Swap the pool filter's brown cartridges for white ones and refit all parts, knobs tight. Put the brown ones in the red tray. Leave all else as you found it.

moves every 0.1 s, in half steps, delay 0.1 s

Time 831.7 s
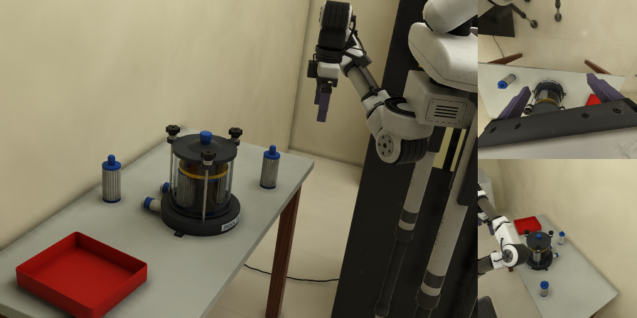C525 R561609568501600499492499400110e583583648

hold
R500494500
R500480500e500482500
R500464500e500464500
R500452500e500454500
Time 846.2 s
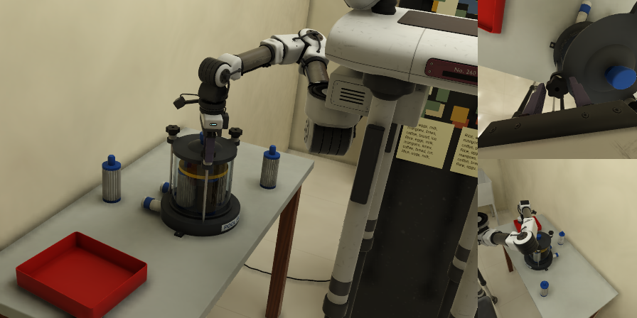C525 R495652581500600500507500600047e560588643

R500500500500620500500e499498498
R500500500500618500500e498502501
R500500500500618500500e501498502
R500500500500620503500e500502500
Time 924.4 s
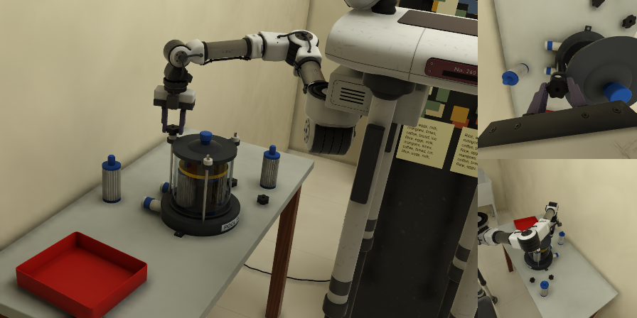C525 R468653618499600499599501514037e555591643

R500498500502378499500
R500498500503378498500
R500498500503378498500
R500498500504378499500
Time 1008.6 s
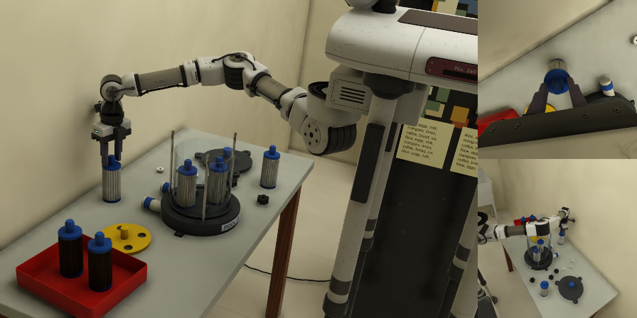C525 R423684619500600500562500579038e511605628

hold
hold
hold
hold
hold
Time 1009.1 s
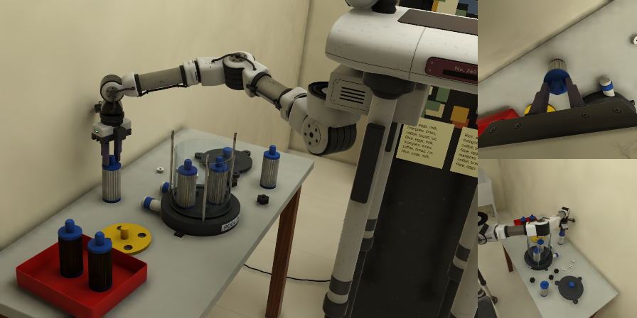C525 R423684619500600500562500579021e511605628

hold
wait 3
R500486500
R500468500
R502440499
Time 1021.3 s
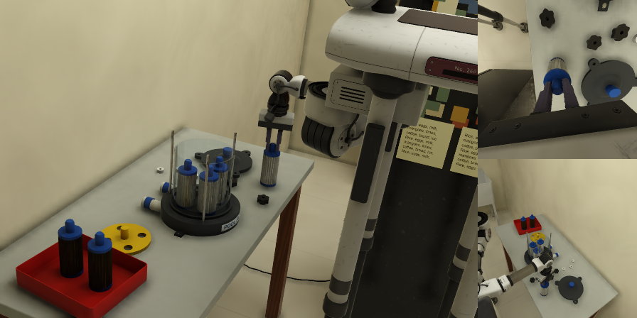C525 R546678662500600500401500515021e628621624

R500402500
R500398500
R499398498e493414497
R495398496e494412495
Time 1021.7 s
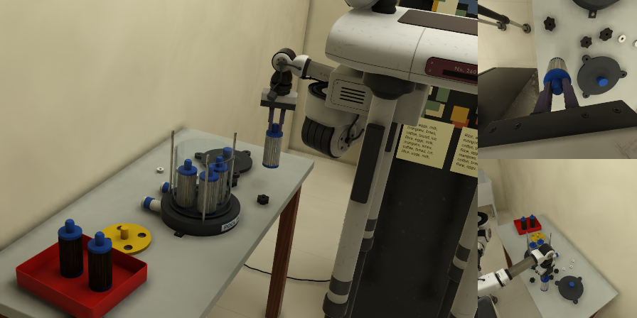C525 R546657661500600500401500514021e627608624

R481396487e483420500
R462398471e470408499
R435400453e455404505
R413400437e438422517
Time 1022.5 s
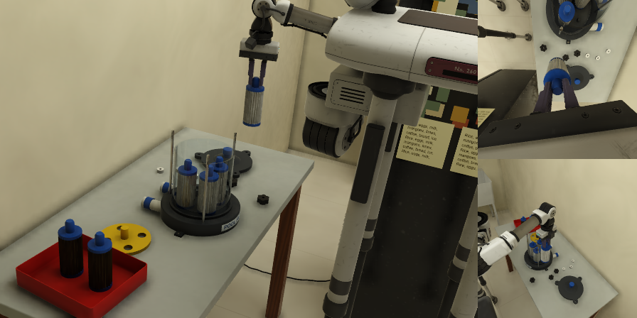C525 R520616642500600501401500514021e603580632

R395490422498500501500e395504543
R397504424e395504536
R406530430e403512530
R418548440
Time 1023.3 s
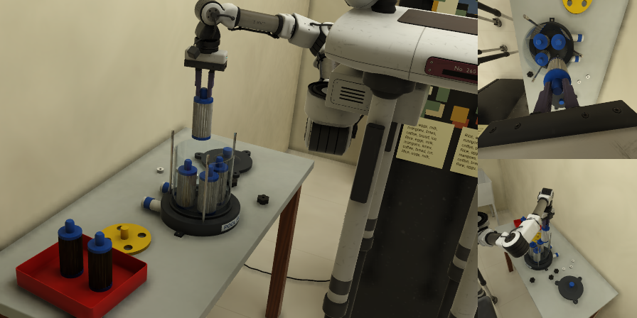C525 R487625618501600500401501515021e572582641

hold
hold
R498510501
R498526501
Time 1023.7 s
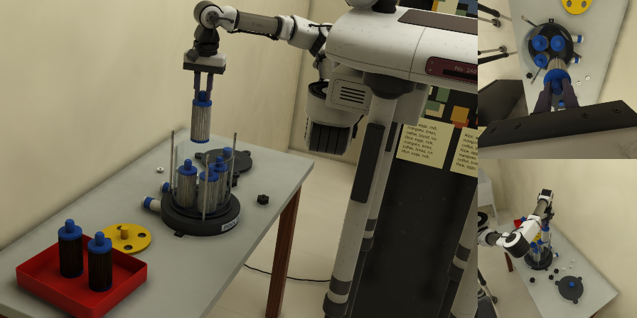C525 R487625618500600500401500515021e573582641

R500552500
R501572502
R501584502
R501588502
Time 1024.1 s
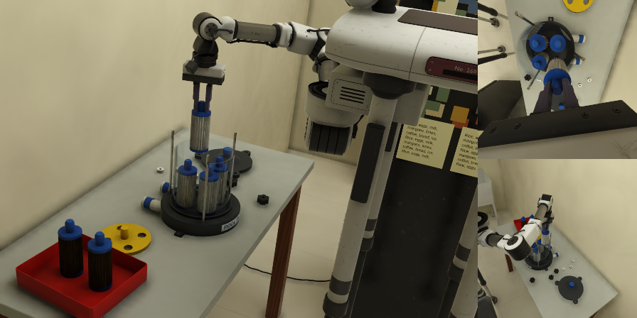C525 R487637618501600500401501514021e573589643

R500590500
R500588500
R500582500
R501574502
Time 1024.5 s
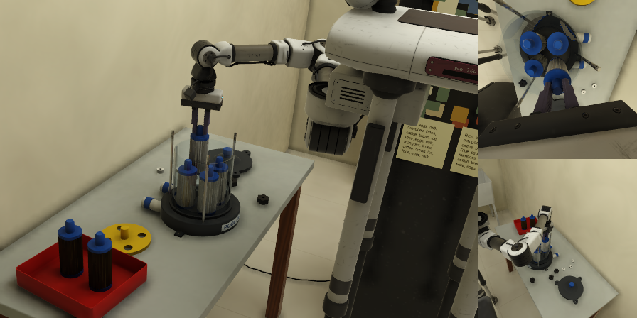C525 R487656618501600500401501514021e573597646

R501554502
R500532500
R500512500
R500504500
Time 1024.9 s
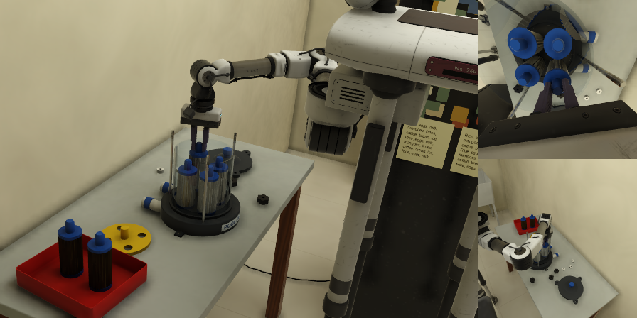C525 R487666618500600500401500514021e572601647

hold
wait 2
R500502500
R500508500501500502500
R500512500
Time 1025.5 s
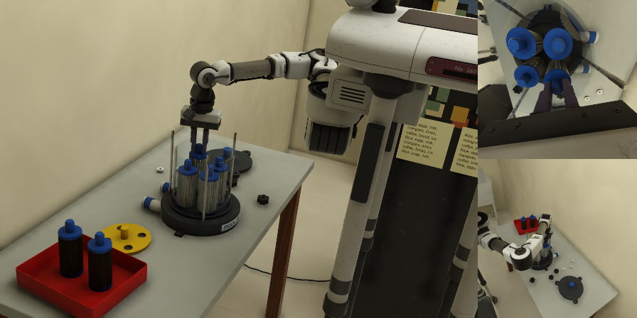C525 R487667618500600500401500515021e572602647

R500512500
R500510500
R500510500
R500512500
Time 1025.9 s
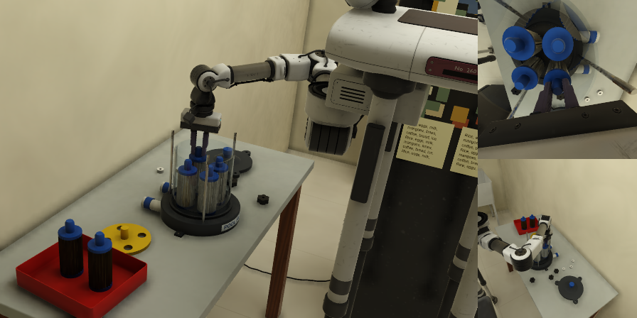C525 R487669618500600500401500514021e572603647

R500512500
R500512500
R500510500
R500506500
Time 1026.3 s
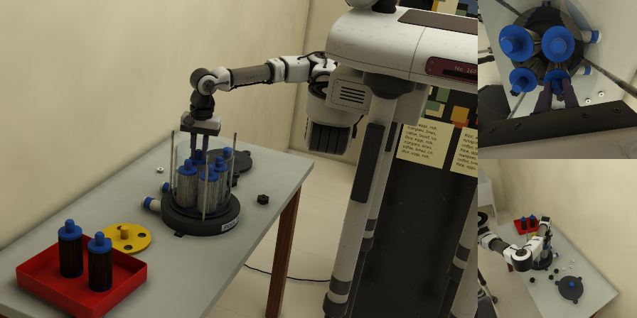C525 R487672618500600500401500514021e572604647

hold
hold
R500500500500500500517
hold
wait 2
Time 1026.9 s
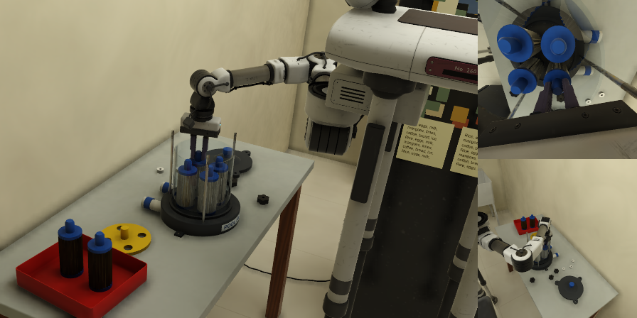C525 R487672618500600500401500514028e572604647

hold
hold
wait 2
R500486500
R500466500
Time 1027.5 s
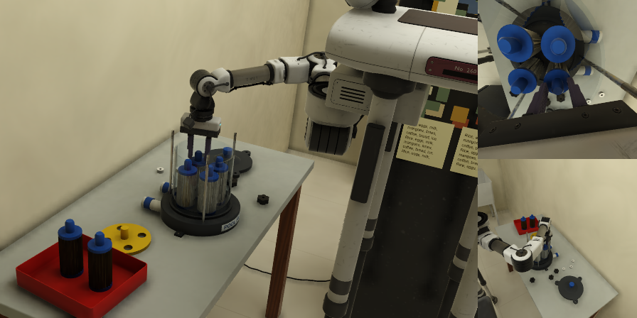C525 R487672618500600500401500514038e572603647

R500436500
R499416498500502500503
R490418485500510500500
R476436470500524500500
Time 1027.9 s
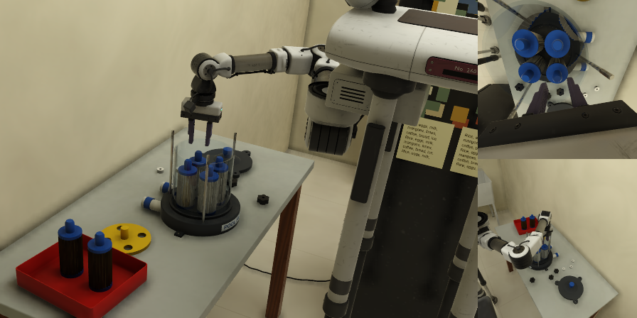C525 R487656617500600501402499517039e572596645

R454464447498548501500
R435488423498568501500
R421508407498582501500
R415524398498590501500e375480474
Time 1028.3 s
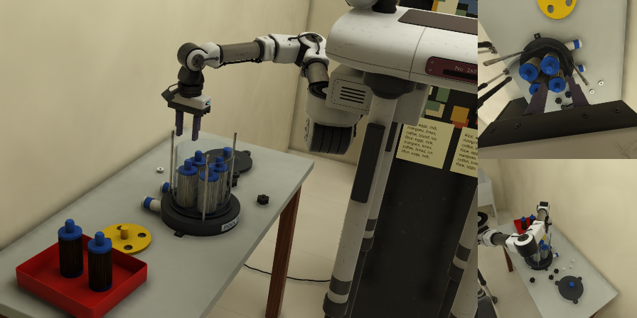C525 R474652602500600500419500558041e555588643

R412552398498594501500e368524477
R412578398498594501500e365542469
R412596398498594501500e365542456
R415602398500592503500
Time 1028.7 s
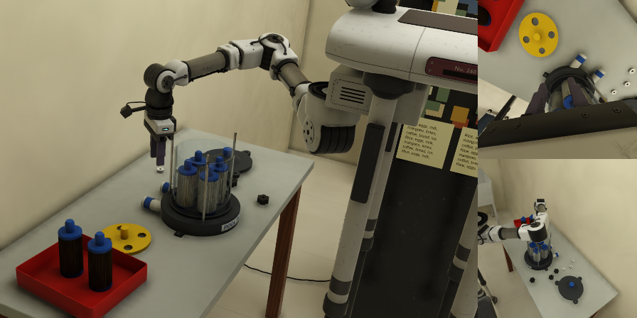C525 R456667581501600500473500596041e527594635

R426606410500580503500
R440608430500564503500
R460606457500542503500
R480598480500522503500
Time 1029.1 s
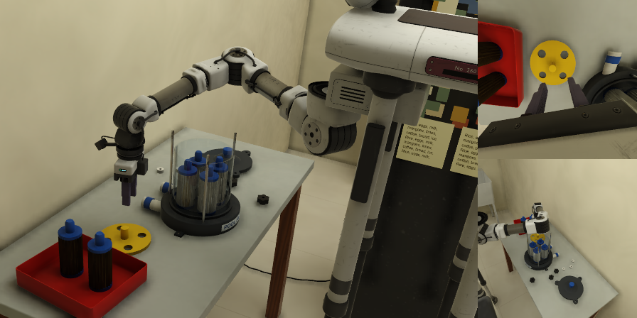C525 R444689566501600501519499598041e507604624

R494576495
R497550500498502501500
R498526501
hold
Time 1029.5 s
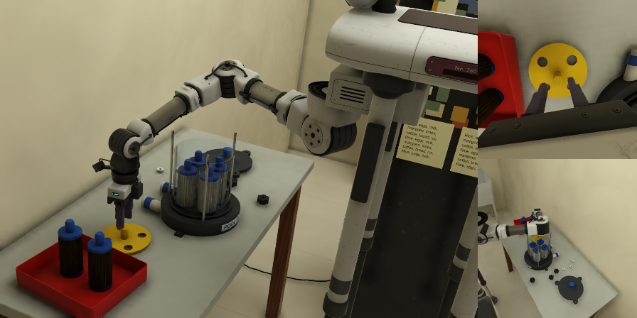C525 R443701565500600500523500597041e505611623

R501500502
hold
hold
hold
R501510502
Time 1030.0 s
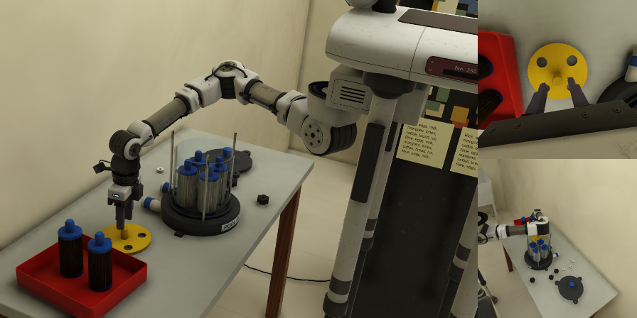C525 R443701565500600500523500597041e505611623

R501522502
R501538502
R500544500
R500538500
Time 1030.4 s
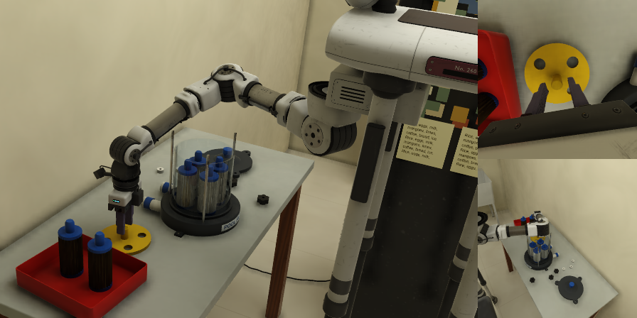C525 R443708565500600500523500597041e504614623

R500524500
R500510500
hold
hold
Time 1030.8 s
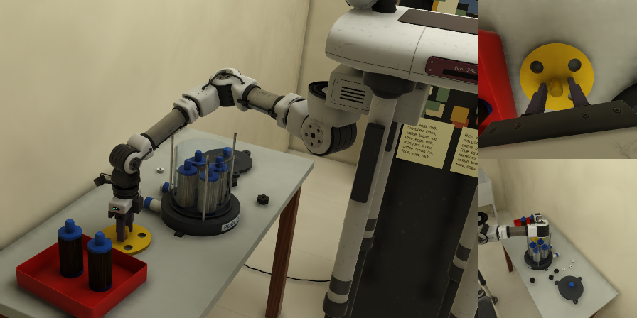C525 R443711565500600500523500597041e504616622

R500500500500500500460
hold
hold
hold
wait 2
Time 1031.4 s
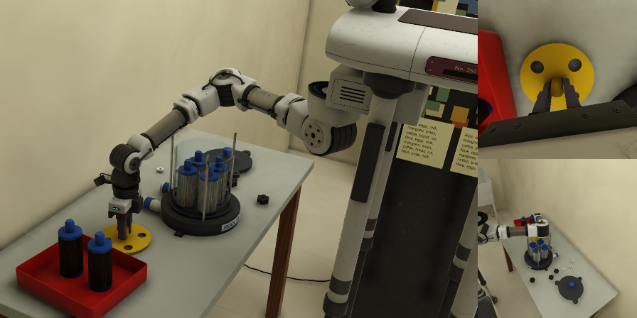C525 R443711565500600500523500597021e504616622

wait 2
R500484500
R500466500
R500436500
R502412499
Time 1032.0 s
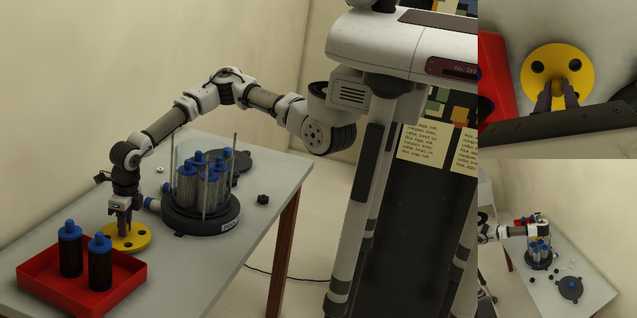C525 R443706565500600500523500597021e505612623

R502398499
R502396499
R502396499
R504396502
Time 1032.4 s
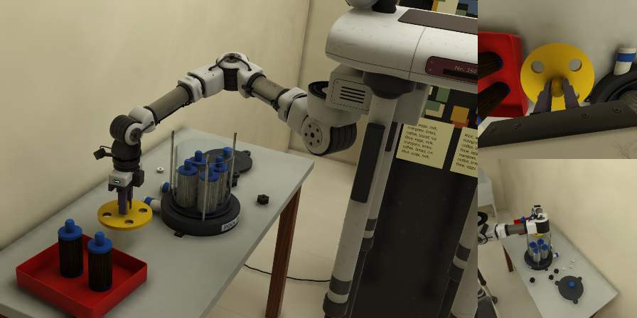C525 R443685565500600500523500597021e508600624

R517396513
R534396527
R560398550e580450539
R583400568e598482555
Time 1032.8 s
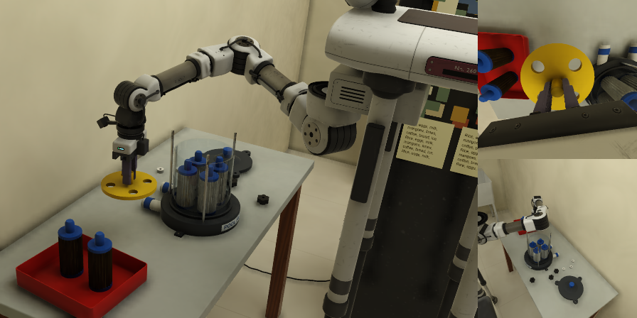C525 R448663569500600500523500597021e519589629

R595406582e616492560
R600416586e626484550
R602442587e631486539
R602470587e631500532
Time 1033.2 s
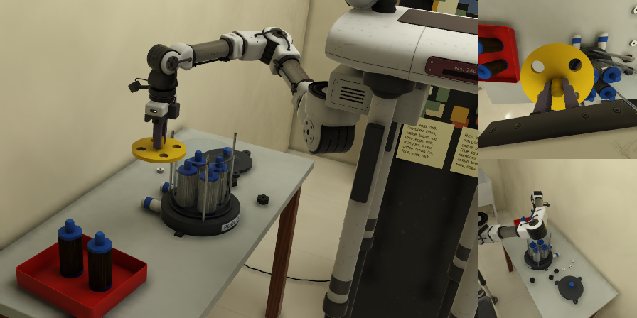C525 R467644586499600500523501597021e545586640

R598490585500500497500e629514526
R591502580
R571524562
R549548544
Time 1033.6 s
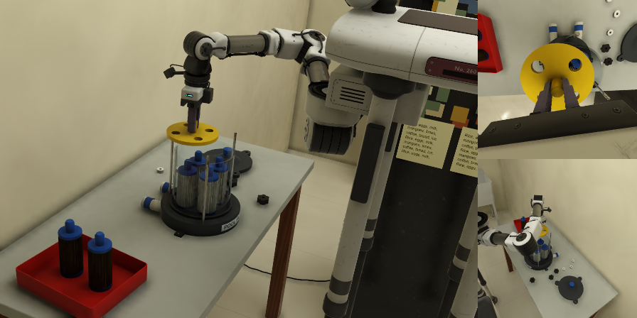C525 R487642603499600500523500597021e569590644

R525572524
R510584510
R501572502
R499548498
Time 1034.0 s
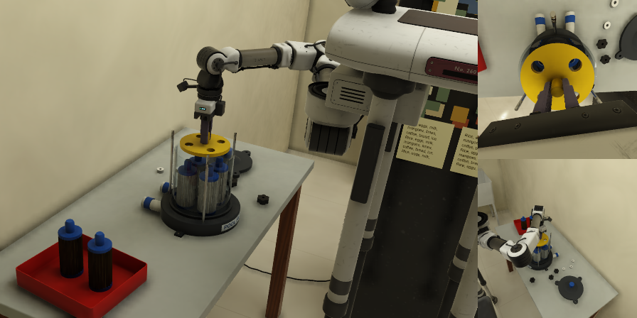C525 R492657607500600500523500597021e573598646

R500522500
R500506500
hold
hold
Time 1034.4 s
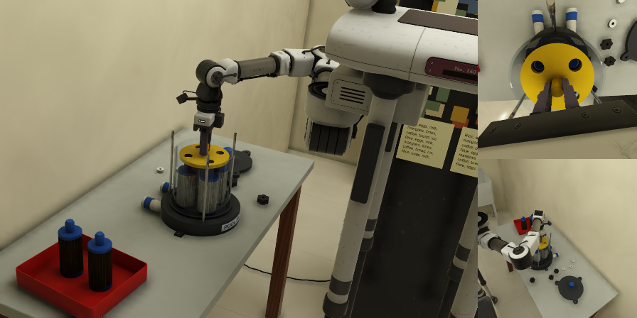C525 R492662607500600500523500597021e573599646

R500500500
R500504500
R500508500
R500510500
R500510500
R500510500
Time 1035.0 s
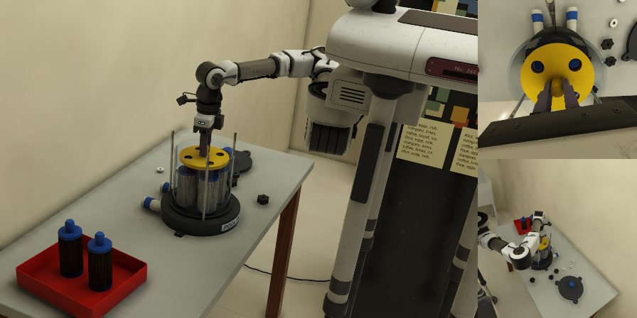C525 R492664607500600500523500597021e573600646

R500510500
R500510500
R500510500
R500508500
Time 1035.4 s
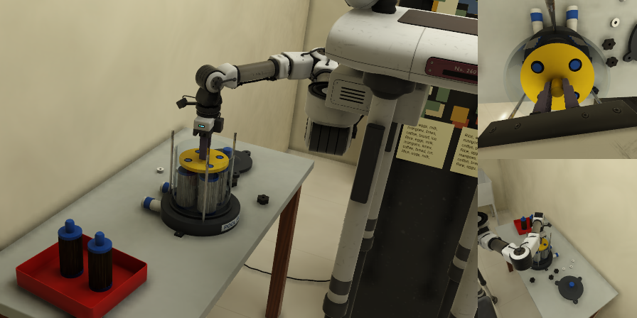C525 R492666607500600500523500597021e573601646

R500508500
R500508500
R500510500
R500510500
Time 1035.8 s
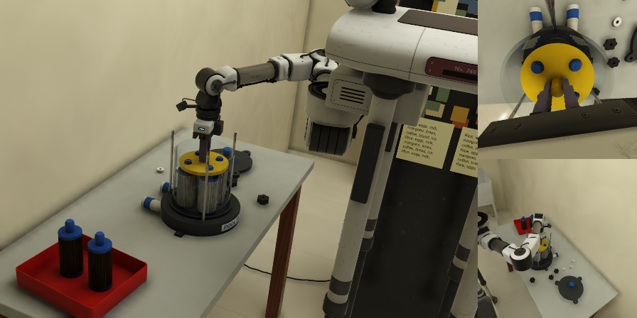C525 R492668607500600500523500597021e573602647

R500510500
R500510500
hold
R500498500
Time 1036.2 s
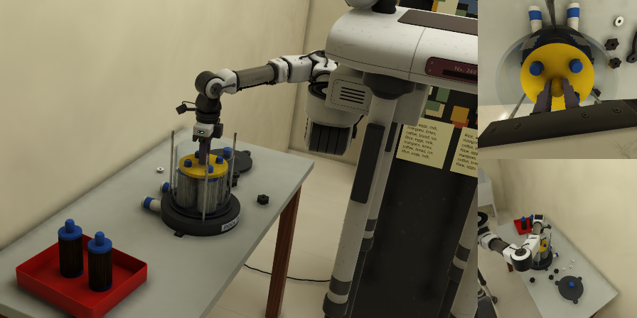C525 R492670607499600500523501597021e573603647

R500498500
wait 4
R500500500500500500519
hold
hold
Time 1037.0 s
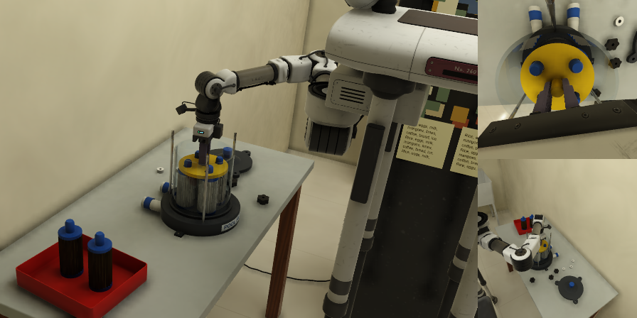C525 R492670607500600500523500597021e572603647

hold
hold
hold
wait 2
R500486500
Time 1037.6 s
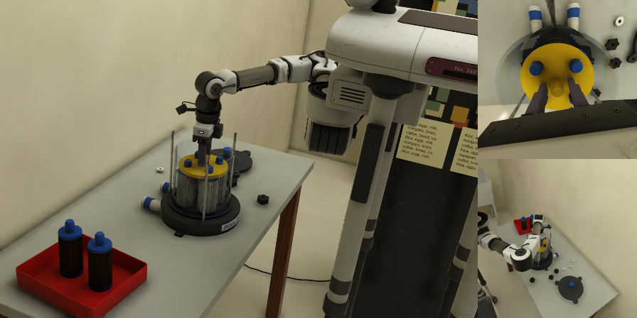C525 R492670607500600500523500597040e572603647

R500468500
R502446503
R504434509500500500518
R508446531500498500500
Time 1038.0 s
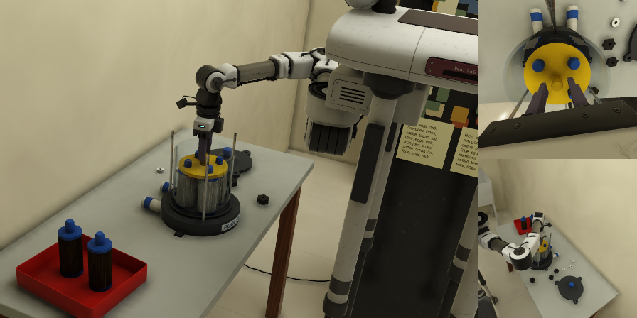C525 R492662608500600500523500597040e574598646

R513468560
R518486590500496500500
R523496614502494499500
R526500626502494499500
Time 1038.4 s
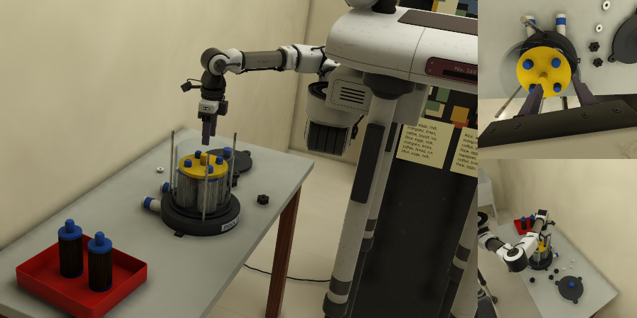C525 R495655622500600500520500598058e584598645

R527504628500494500500
R527520628500494500500
R529542629
R527568631503494500500
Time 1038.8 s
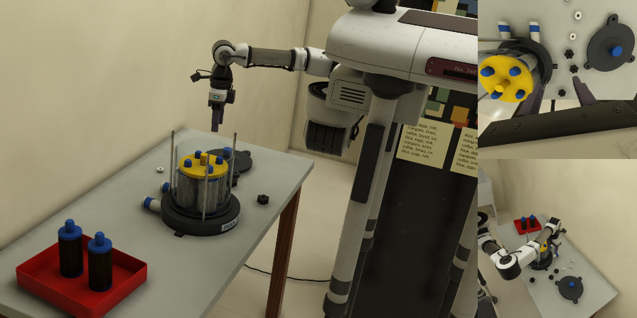C525 R501658649500600499516501599058e591603644

R527590631503494500500
R527600628502494499500
R526602626503494500500
R523600619503494500500
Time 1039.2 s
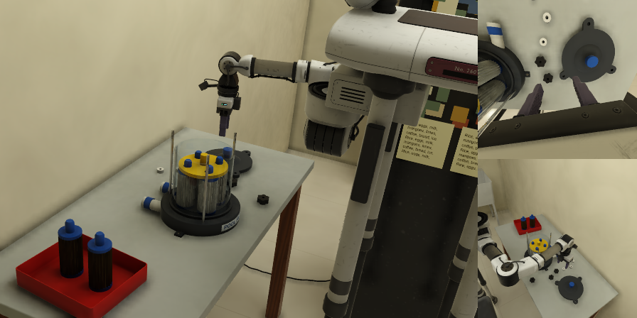C525 R506677675500600499512501599058e591614645

R520594604
R512572572503496500500
R507548544
R501524519
